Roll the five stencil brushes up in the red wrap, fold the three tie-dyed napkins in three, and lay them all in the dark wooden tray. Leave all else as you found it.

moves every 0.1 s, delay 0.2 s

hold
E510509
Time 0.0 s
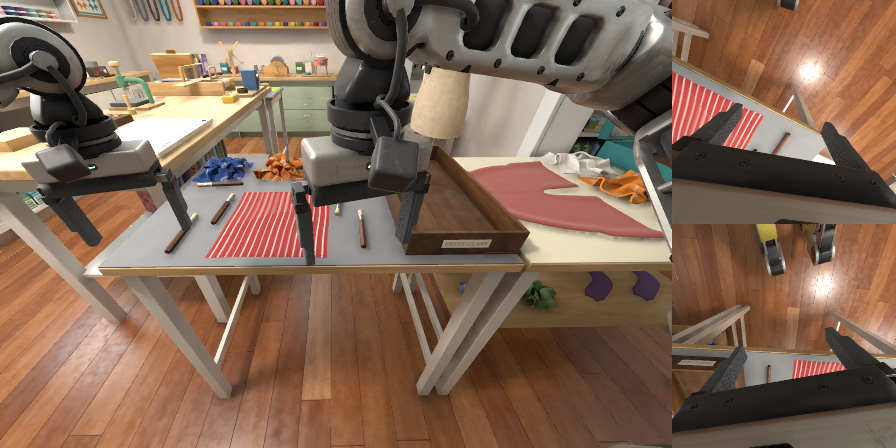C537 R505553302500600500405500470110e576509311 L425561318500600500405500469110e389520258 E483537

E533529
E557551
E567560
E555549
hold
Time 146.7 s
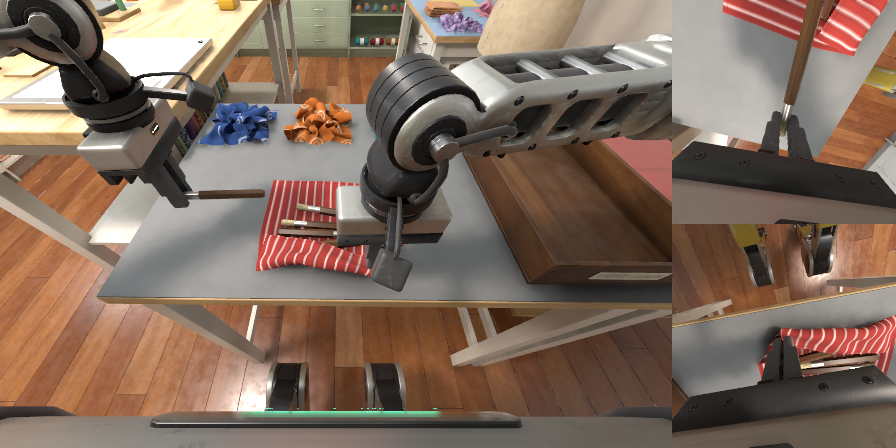C553 R513580287499600501400500497002e584526300 L440570311500600500508500400012e383505267 E500553

R501505495
hold
hold
hold
R500501499500500500518
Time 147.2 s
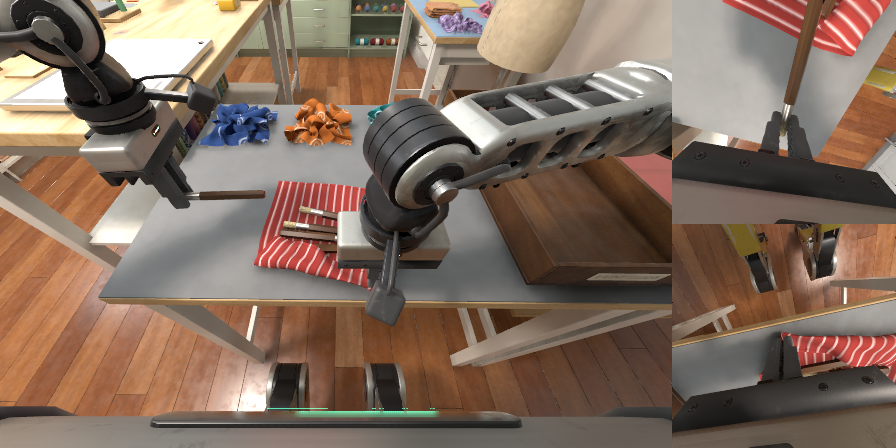C553 R513584284500600500400500500002e583528300 L440571311500600500508500400012e383505268 E500553

R500501499500500500538
hold
R499499500500499500505
R499493500
R498486501500500500505
R497481502
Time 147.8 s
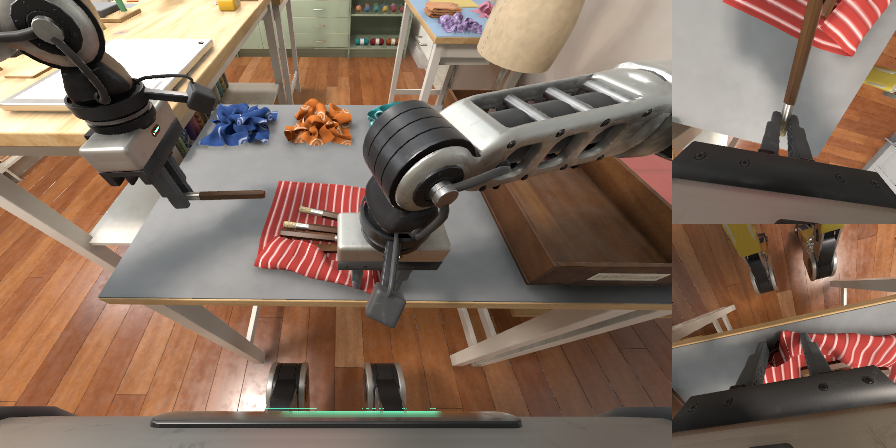C553 R513584283500600500400500499045e583527300 L440571311500600500508500400012e383505268 E500553

R496478504
R492480507
R488483512500500500503
R484486517
R481487521
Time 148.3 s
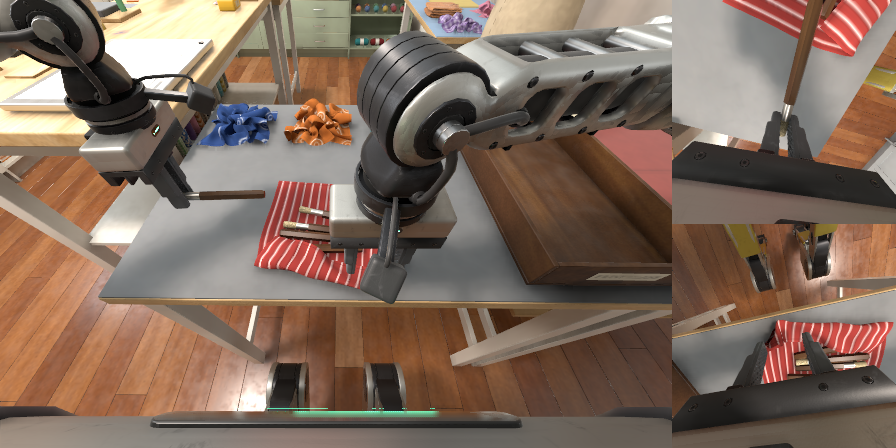C553 R510574286500600500400500499053e580522301 L440571311500600500508500400012e383505268 E500553

R479488523
R479489523501500500503
R482492519
R487494515
R493497508
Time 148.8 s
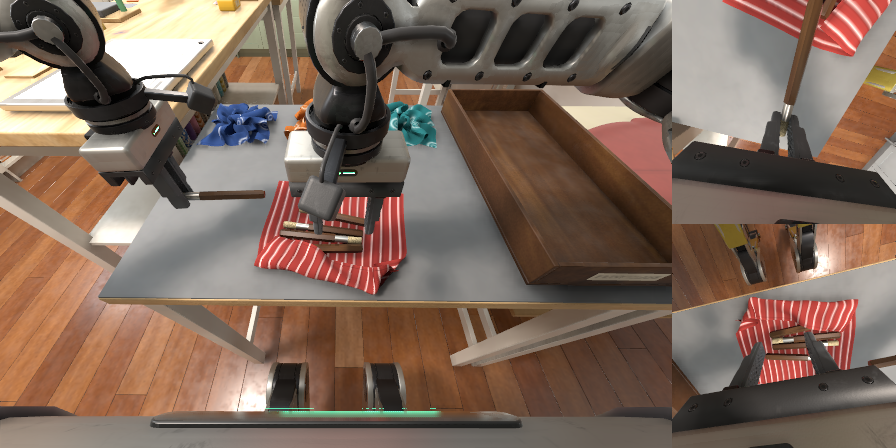C553 R499567298500600500400500499056e570519304 L440571311500600500508500400012e383505268 E500553

R498499502
R500500500
hold
R500500500500501500500
R500501500500508500500 L499500500
R500503501500515500500 L498500500
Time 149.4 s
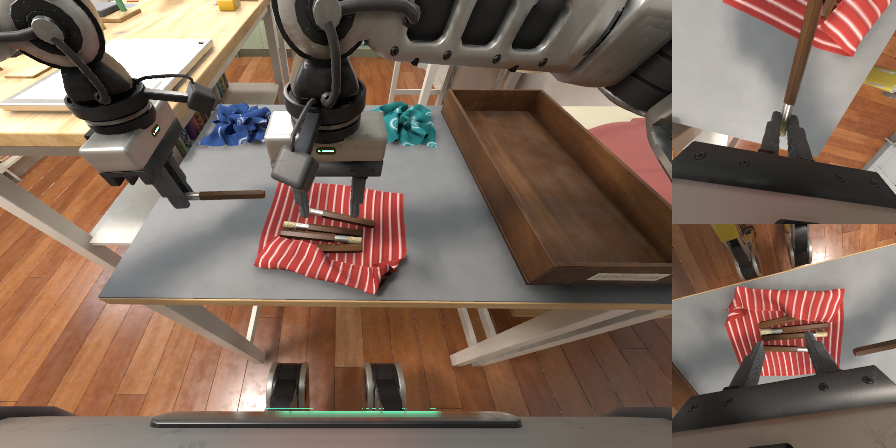C553 R497566301500600501400500500056e568518304 L440571311500600500508500400012e383505268 E500553

R500504501500518501500 L497500500
R500505501500519501503 L496500500
R500505501500519500500 L496499500
R500505502500518500500 L496499500
R500505502500518500500e501496499 L496500499
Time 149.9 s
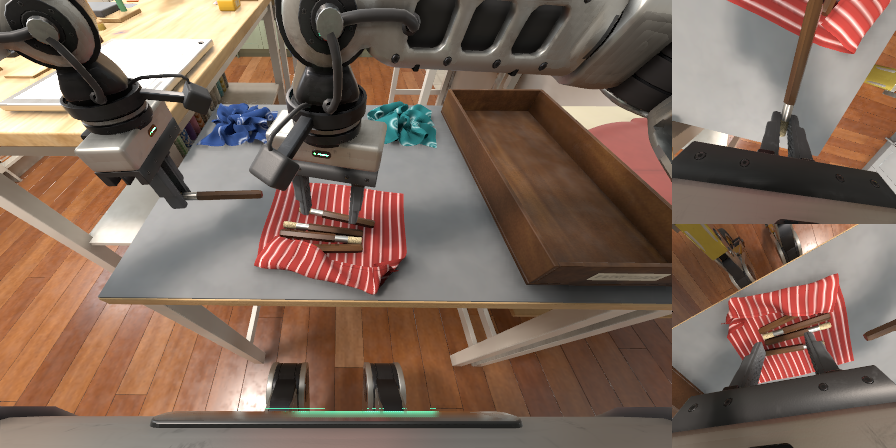C553 R496568301500600501404500529059e568519304 L439571311500600500508500400012e382506266 E500553

R501506502500519500500 L496500499
R500506502500518500500 L496500500
R500507502500518500500 L497500500
R500507502500518500500 L497500500
R500506501500518501503 L498500500500501501500
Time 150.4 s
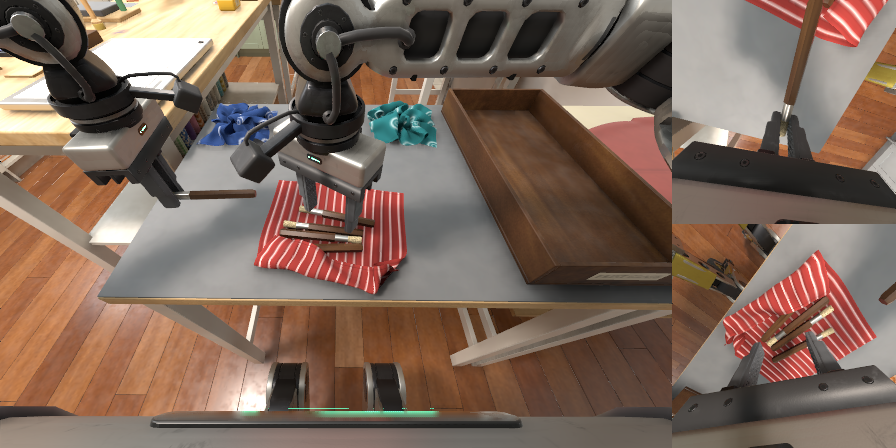C553 R497570302500600500421500561059e569518304 L437570310500600500508500400012e381507265 E500553

R500506501500519501500
R500507502500519500500 L500500500500500500500
R500507502500518500500
R500507501500518500500
R500507501500518500500
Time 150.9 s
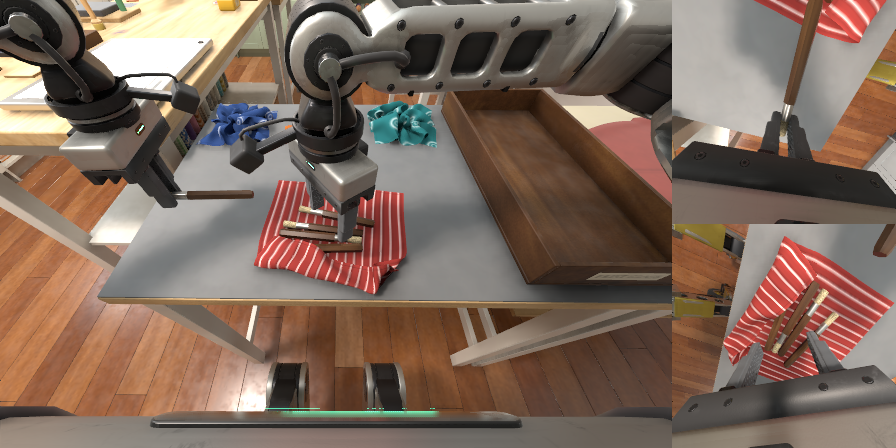C553 R497574303500600501447499585062e569519304 L436570310500600500507500400012e381507265 E500553

R500506501500518500500
R500506501500517500500
R501507500500517500500
R501508500500517500500
R500508501500516500500
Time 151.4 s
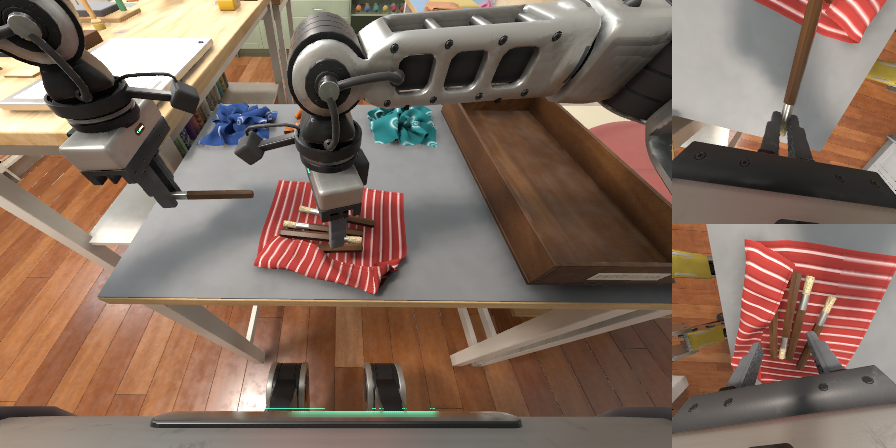C553 R497578304500600500479500598062e569520304 L436570310500600500507500400012e381507265 E500553

R500506501500516500500
R500505500500515500500
R501503500500509500500
hold
R500500500
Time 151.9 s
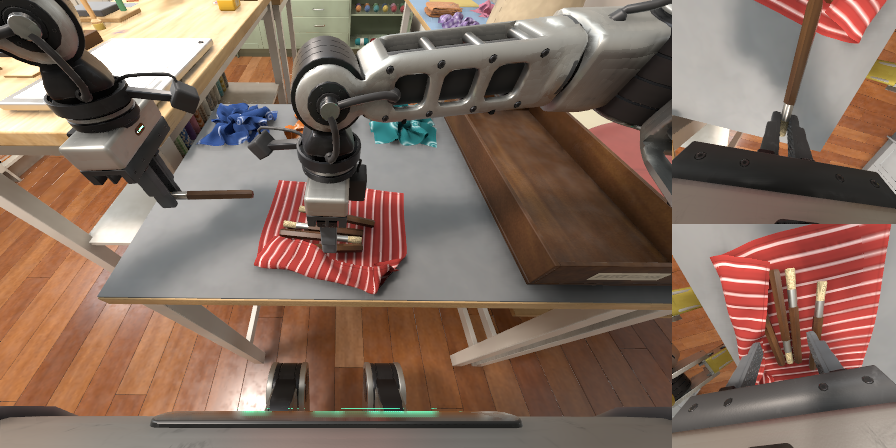C553 R497581304500600500509500600062e569522304 L436570310500600500507500400012e381507265 E500553

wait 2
R500502500
R500505499
R500506499
R499505500
R499505500
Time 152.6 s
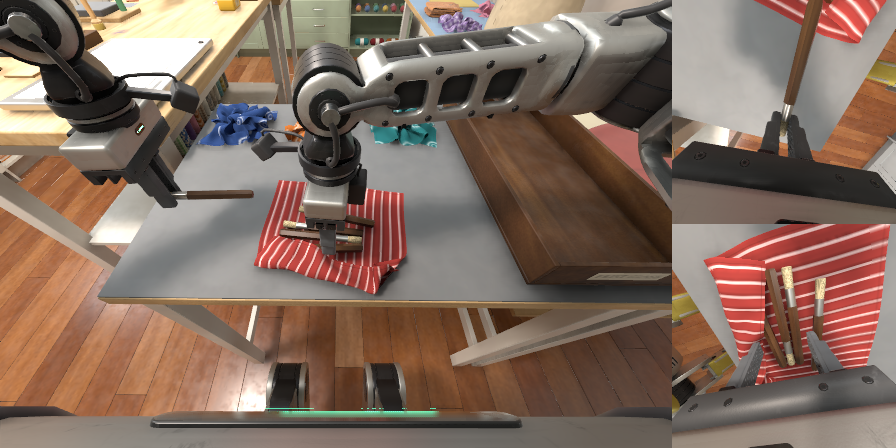C553 R497583304500600500510500600062e569522304 L436570310500600500507500400012e381507265 E500553

R500506500
R500506500
R500506500
R500505500
R500503500
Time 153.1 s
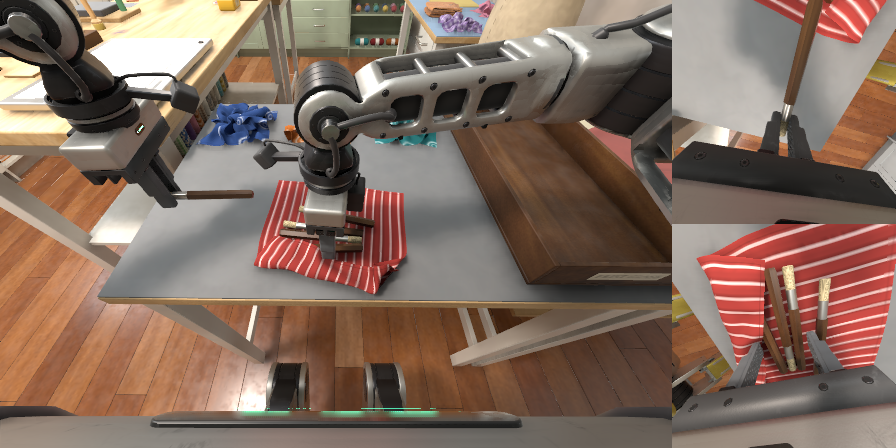C553 R497586304500600500510500600062e568524305 L436570310500600500507500400012e381507265 E500553

R500501500500500501500
hold
hold
hold
R500500499500500500497
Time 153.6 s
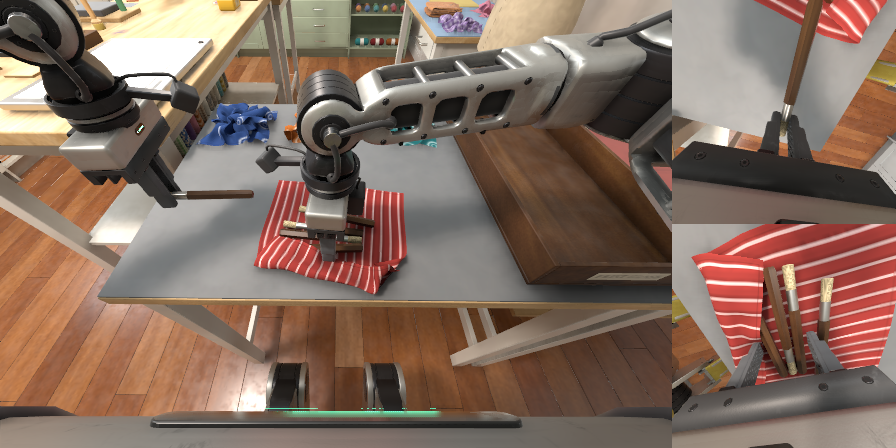C553 R497587304499600500510500600062e569525305 L436570310500600500507500400012e381507265 E500553

hold
R500499499500500499500
R500499499500500499497
hold
R500500499500500500497
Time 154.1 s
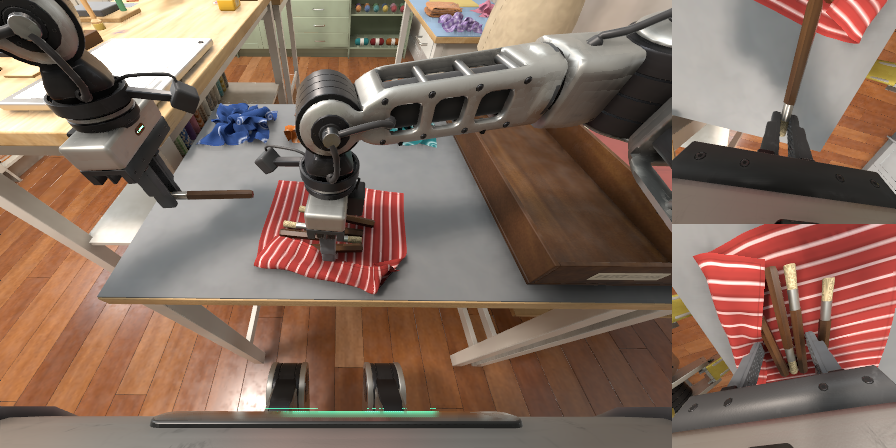C553 R497587303500600500510500600056e568524305 L436570310500600500507500400012e381507265 E500553

hold
R500500500500500500497
hold
R500500500499500500497
hold
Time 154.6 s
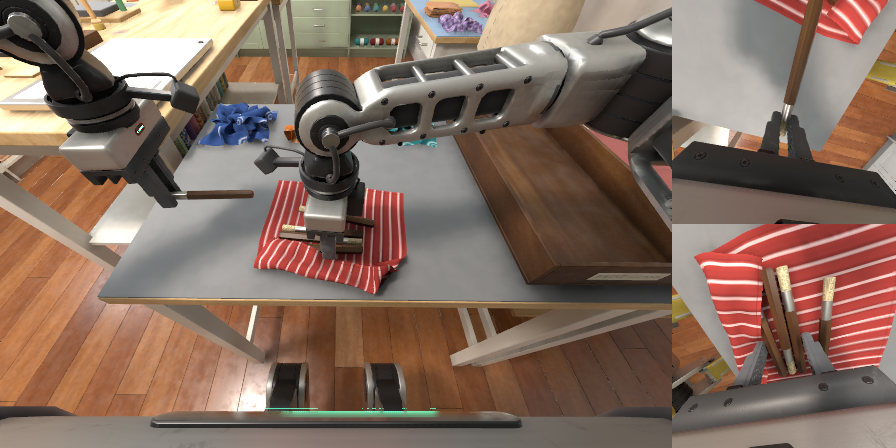C553 R497587303500600500510500600050e568524305 L436570310500600500507500400012e381507265 E500553

R500500500500500500497
hold
R500500500500500500497
hold
R500500500500500500497
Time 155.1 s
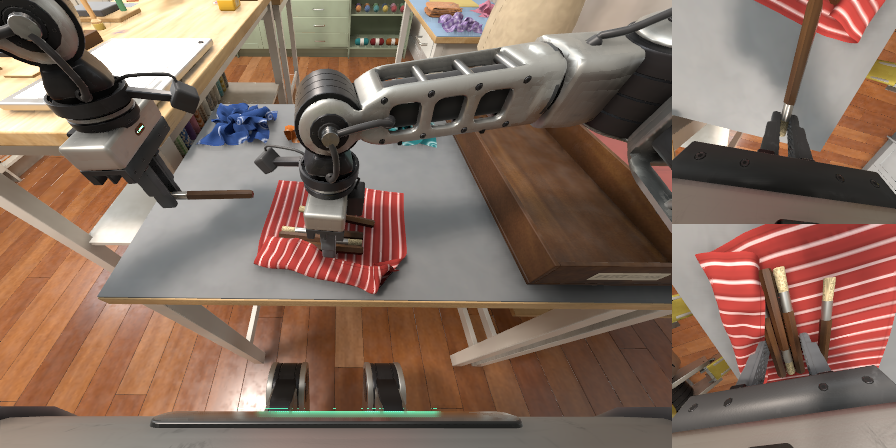C553 R497587303500600500510500600041e568525305 L436570310500600500507500400012e381507265 E500553

hold
R500500500500500500497
hold
R500500500500500500497
hold
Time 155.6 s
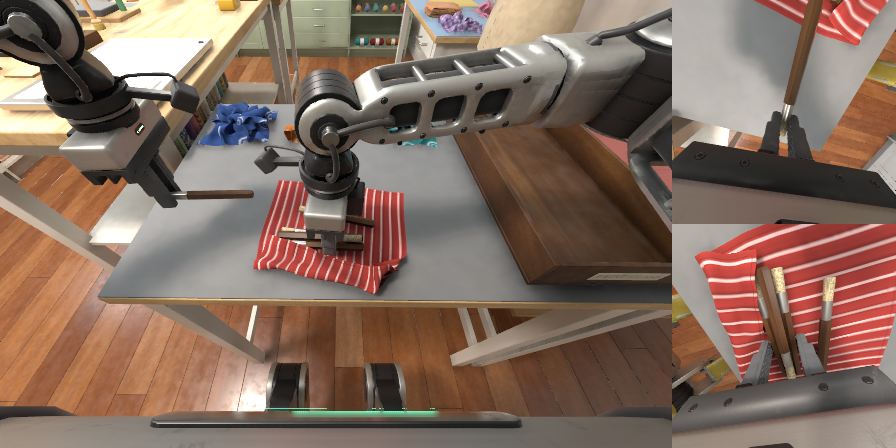C553 R497587303500600500510500600035e568525305 L436570310500600500507500400012e381507265 E500553

R500500500500500500497
hold
R500500500500500500497
hold
R500500500500500500497
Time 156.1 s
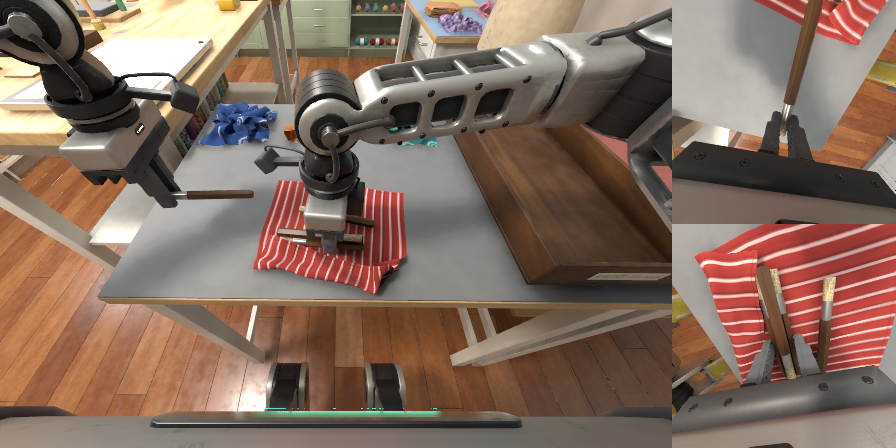C553 R497587303500600500510500600027e568525305 L436570310500600500507500400012e381507265 E500553

hold
hold
hold
hold
hold
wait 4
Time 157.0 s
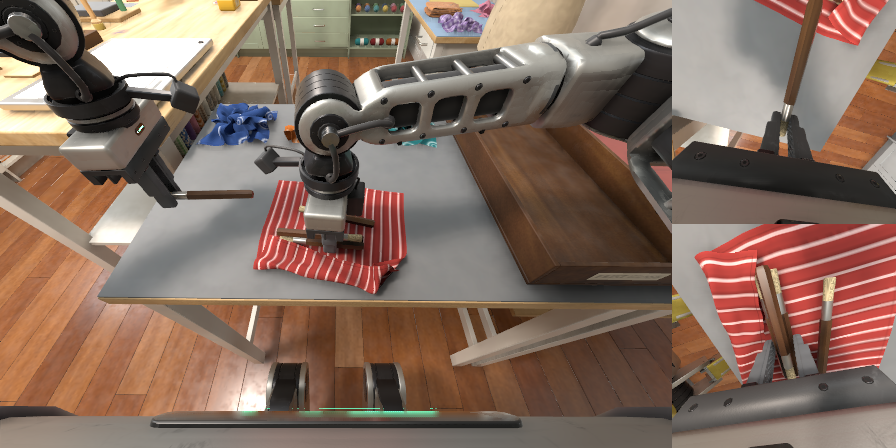C553 R497587303500600500510500600027e568525305 L436570310500600500507500400012e381507265 E500553

hold
hold
hold
hold
hold
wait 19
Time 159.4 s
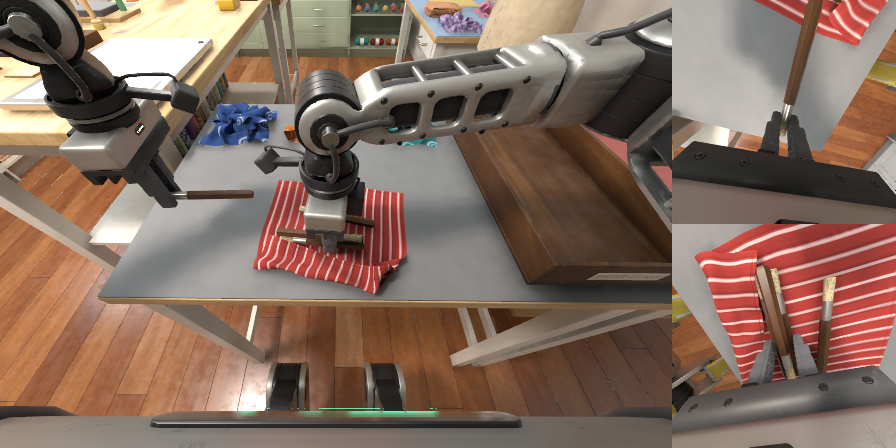C553 R497587303500600500510500600026e568525305 L436570310500600500507500400012e381507265 E500553

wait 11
R501498500
R502497499
R503498498501500500500
R505499497
R507500496500501500500
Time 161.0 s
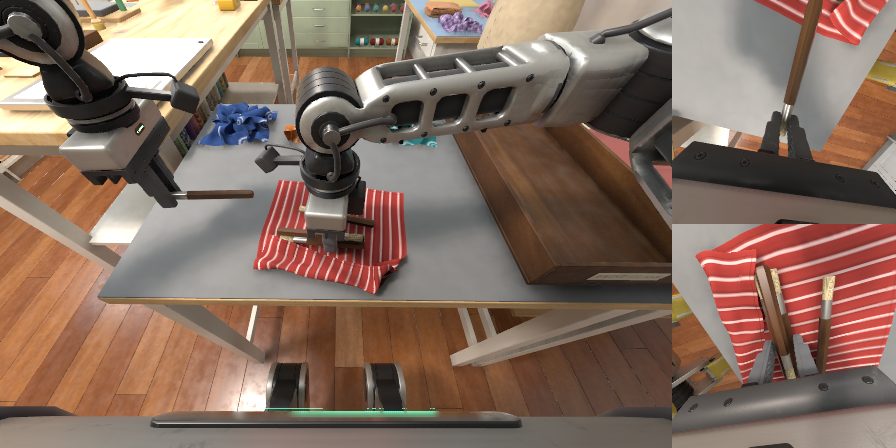C553 R497586303500600500510500600026e569524304 L436570310500600500507500400012e381507265 E500553

R507500495
R506500495
R505500496
R503502497
R501503499500500500504
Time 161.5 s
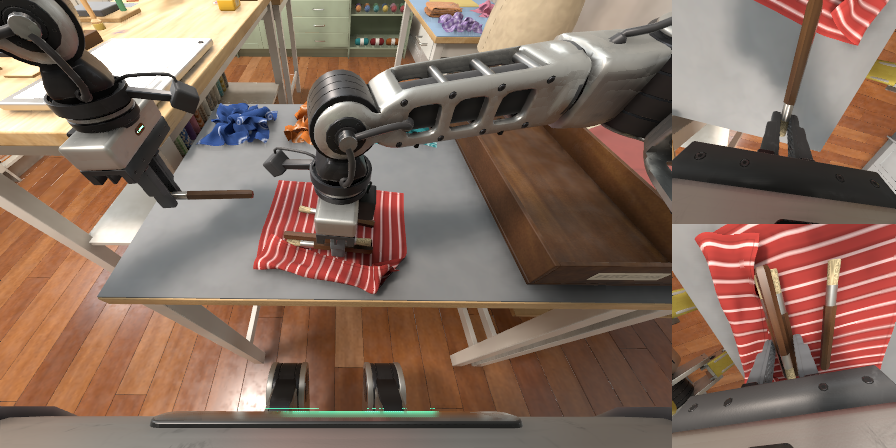C553 R501586300500600500511500599026e573524304 L436570310500600500507500400012e381507265 E500553

hold
R500500500500500500510
hold
R500499500
R500495500500501500500
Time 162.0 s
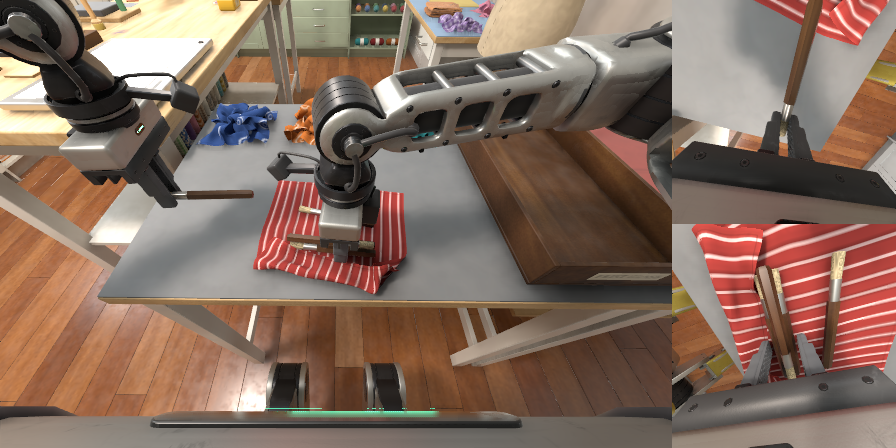C553 R501587300500600500511500599036e573524304 L436570310500600500507500400012e381507265 E500553

R500489500
R500484501
R500481501500500500497
R500483502
R500488502
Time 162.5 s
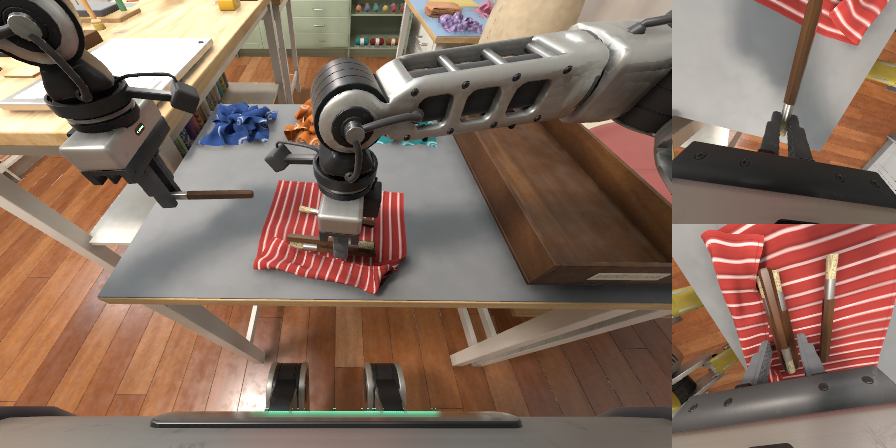C553 R501581300500600500512500599035e573521303 L436570310500600500507500400012e381507265 E500553

R500494506500502500500
R500500510500503500500e499498500
R500503515500503500500e499498500
R499504518500503500497
R499505519500503500500
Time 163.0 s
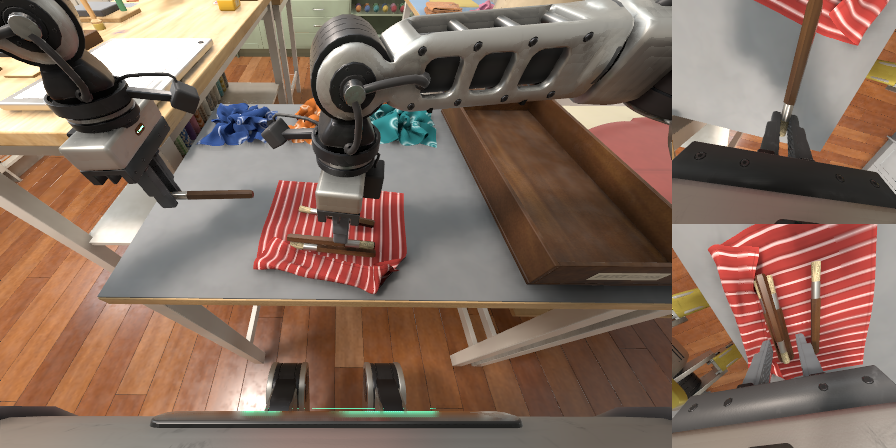C553 R501578304500600500514500599033e573519303 L436570310500600500507500400012e381507265 E500553

R500505520500504500500 L500500500
R500504517500504500500
R500503512500503500500
R500501507
hold
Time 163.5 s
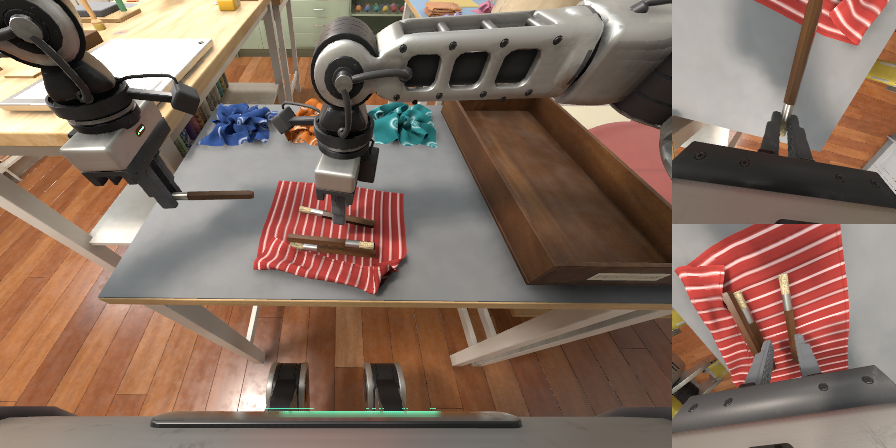C553 R501580314500600500521500598030e572521303 L436570310500600500507500400012e381507265 E500553

R500500500
hold
R500502500500500500497
R500508501
R499515502500501500500
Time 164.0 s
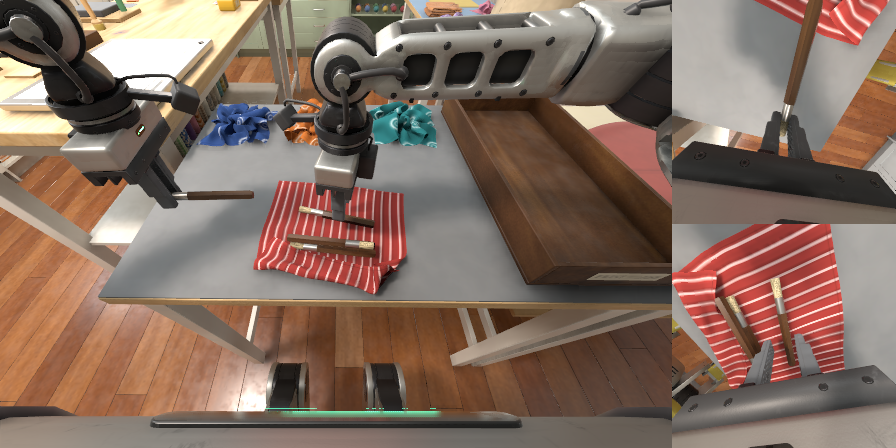C553 R501580315500600500522500598030e572521304 L436570310500600500507500400012e381507265 E500553

R499517502
R500515502
R500509502
hold
hold
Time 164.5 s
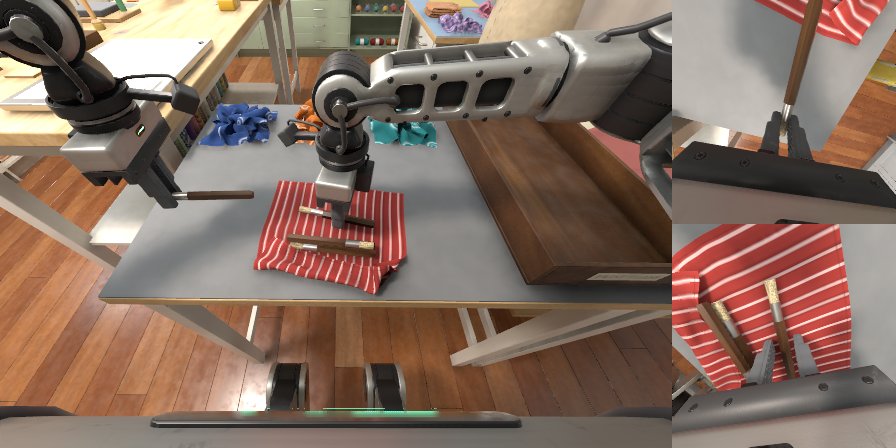C553 R501588316500600500523500597027e571525304 L436570310500600500507500400012e381507265 E500553

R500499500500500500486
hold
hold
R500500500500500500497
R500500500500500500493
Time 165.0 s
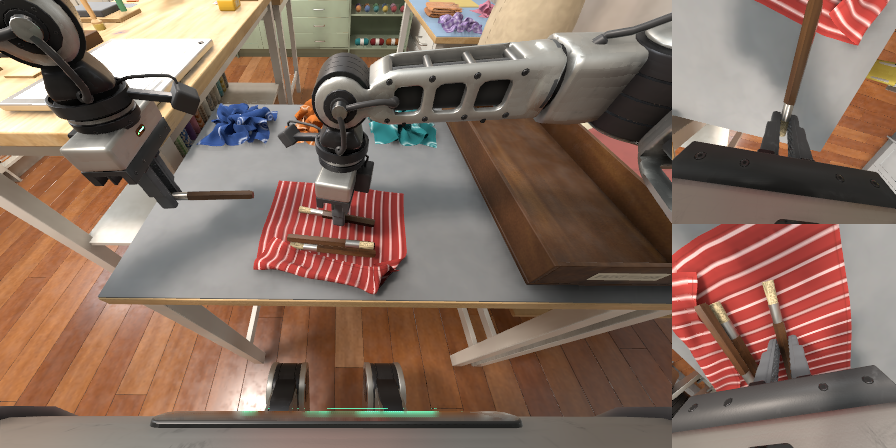C553 R501588316500600500523500597015e571525304 L436570310500600500507500400012e381507265 E500553

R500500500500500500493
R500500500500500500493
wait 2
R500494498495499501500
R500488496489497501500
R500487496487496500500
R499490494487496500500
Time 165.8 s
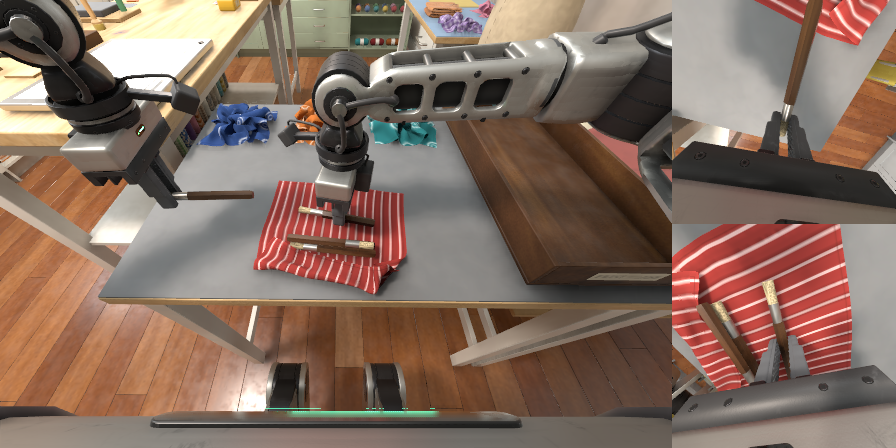C553 R501586315499600495522505598014e571525304 L436570310500600500507500400012e381507265 E500553

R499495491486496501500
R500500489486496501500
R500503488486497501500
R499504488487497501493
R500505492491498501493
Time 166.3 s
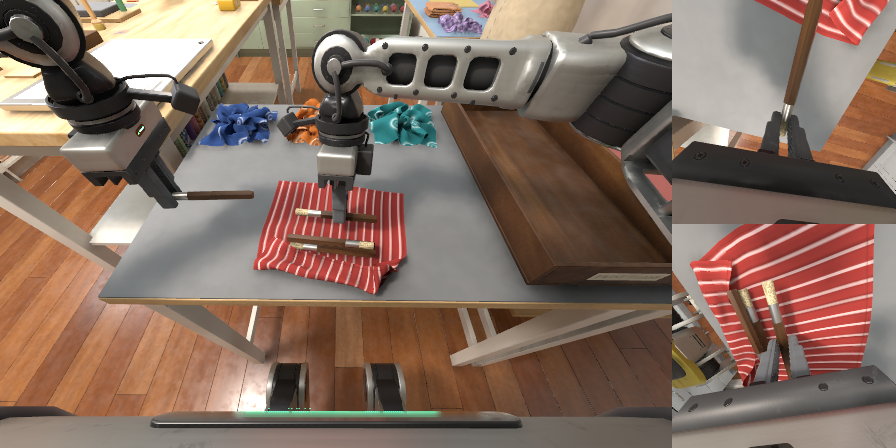C553 R500583311500595469514531594014e569529305 L436570310500600500507500400012e381507265 E500553

R500505495496499501493
R500505497499500500500
R500505498500500500507
R500503499501499500500
R500501500502498501510
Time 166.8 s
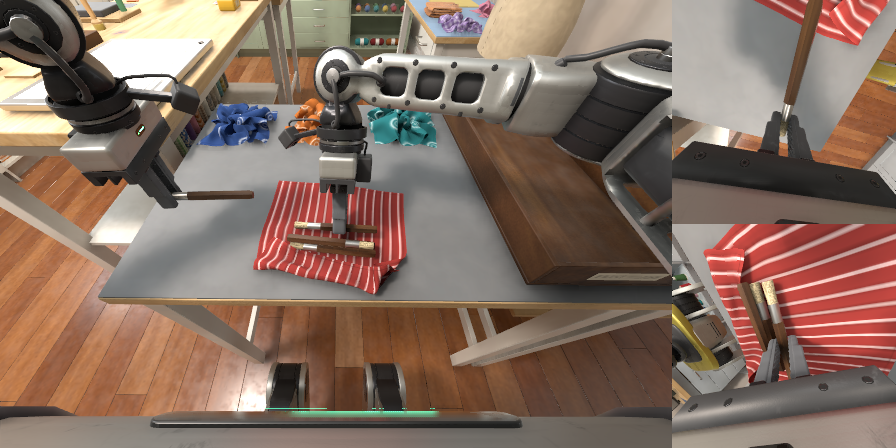C553 R500585307500591458511542590014e568532305 L436570310500600500507500400012e381507265 E500553

R500500500502498501504
R500500500502498501496
R500498501502497501500
R501494503502497501500
R501488505502497501500
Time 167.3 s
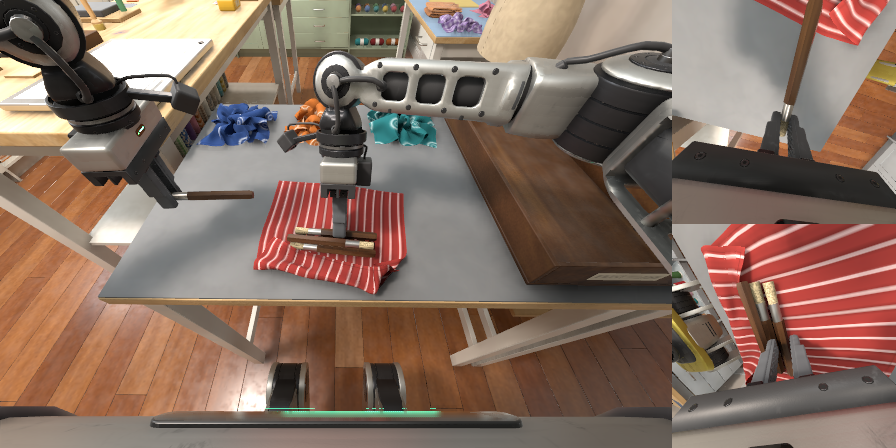C553 R500586307500592461507539592020e569532305 L436570310500600500507500400012e381507265 E500553

R502484507502497501500
R502483508502498501500
R502484507502497501504
R503487504503493502500
R505492500504489504504
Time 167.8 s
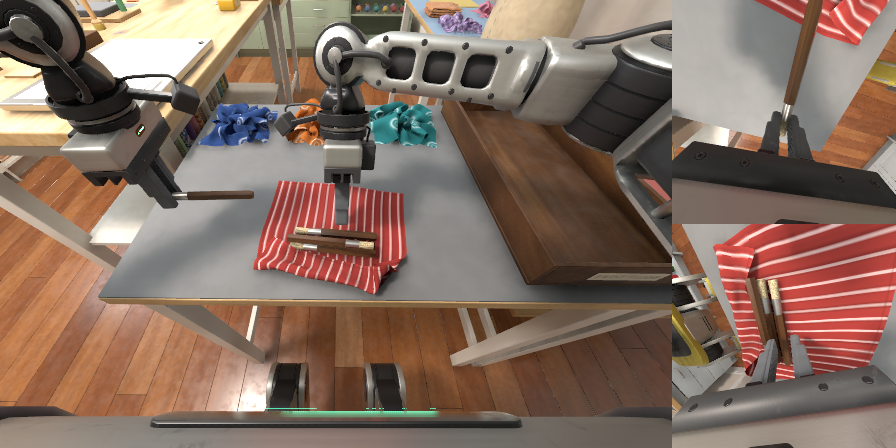C553 R501578311500594465502535594020e569527305 L436570310500600500507500400012e381507265 E500553

R508494498505486505500
R510495497506484505503
R513495495506483505500
R516496494505483504504
R518496494505483504500
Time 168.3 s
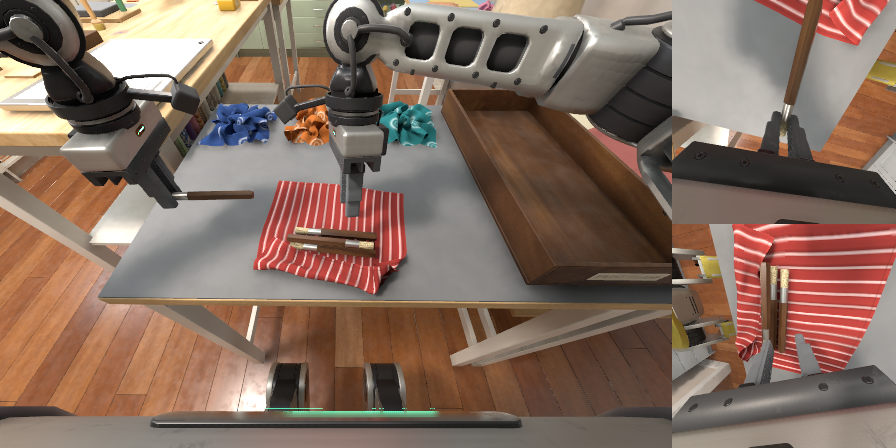C553 R505574310500596473475526593031e575526303 L436570310500600500507500400012e381507265 E500553

R519497493505483504503
R520497492505483503500
R520497491505483503503e521496490
R520497492505483502500
R519498492505482502504
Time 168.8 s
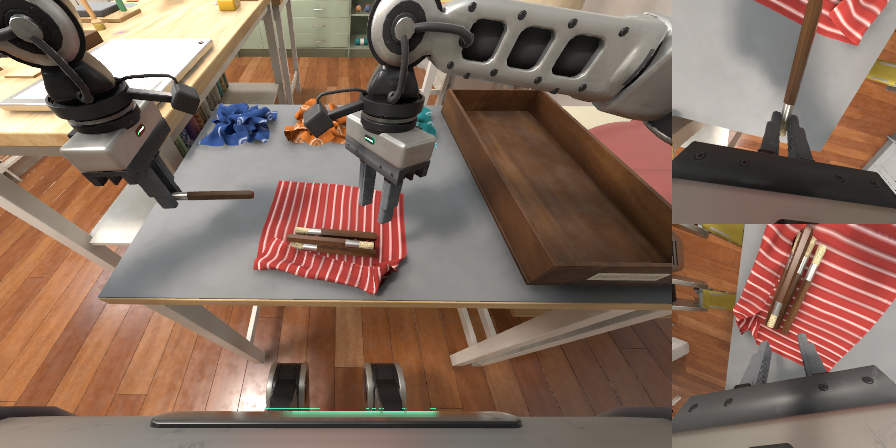C553 R516572306499599483444514582041e587525298 L436570310500600500507500400012e381507265 E500553

R518498493505482502500
R517498494505483501503
R515498494505483501500
R512498495505483501500
R508499497504486500500
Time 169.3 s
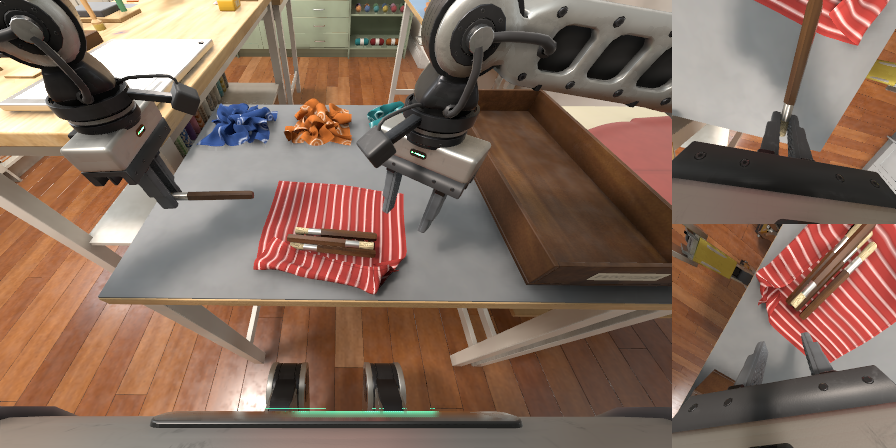C553 R526571302500600494420504559048e597525292 L436571310500600500507500400012e381507265 E500553

R505499498503489500500
R502500499502494500500
R500500500501499500503
R500500500
hold
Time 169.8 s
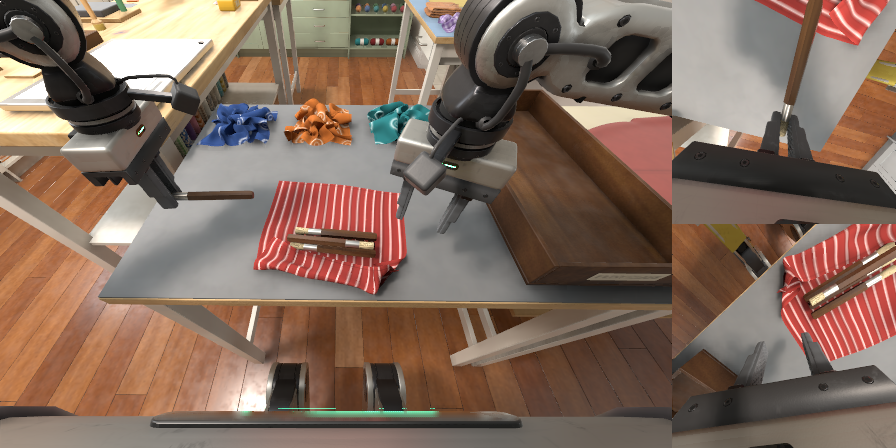C553 R529571301499600500409499542048e600525290 L436570310500600500507500400012e381507265 E500553

hold
hold
L509501499498502500500
L519503498496503500500
L527504498496503500500
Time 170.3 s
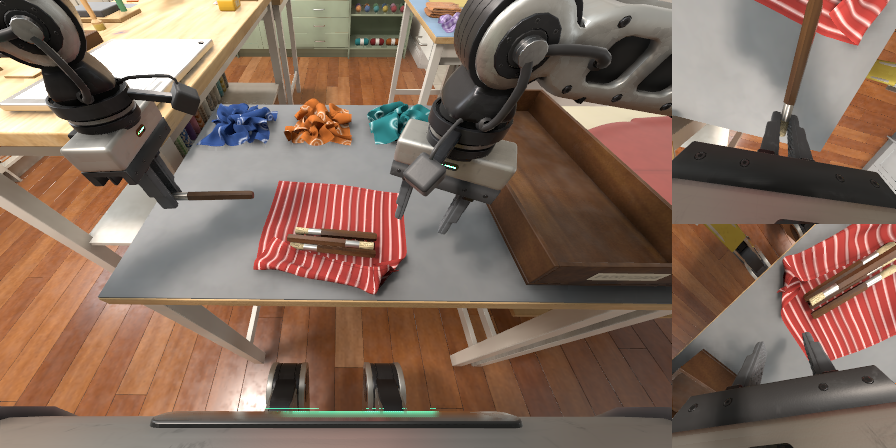C553 R529570301500600500409500542051e600525290 L438571310500600499506499400012e382506266 E500553

L531504498497503499500
L534505498497503499500e523491524
L536505497496503499500e527491525
L537505497496503499500e529494525
L538506497496504499500
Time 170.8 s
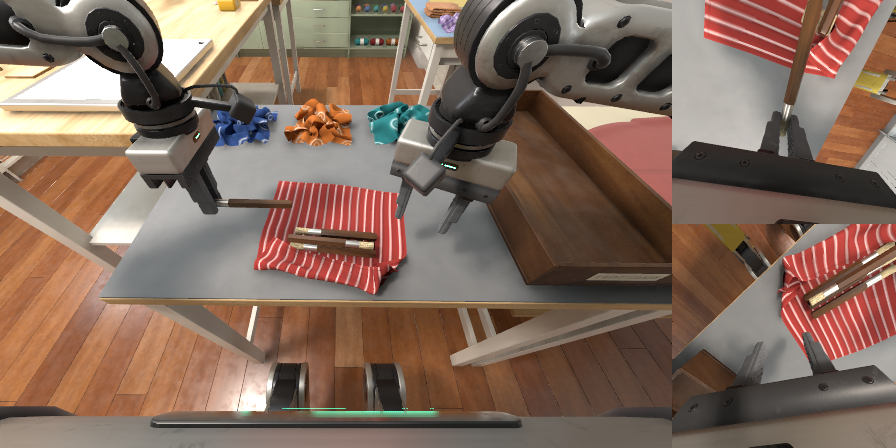C553 R529571301500600500409500542051e600525290 L455573309500600491500491400012e394502279 E500553

L537505497496504499500
L536505497496503499500
L532505497496503499500
L528504498497503499500
L523503498497503499500
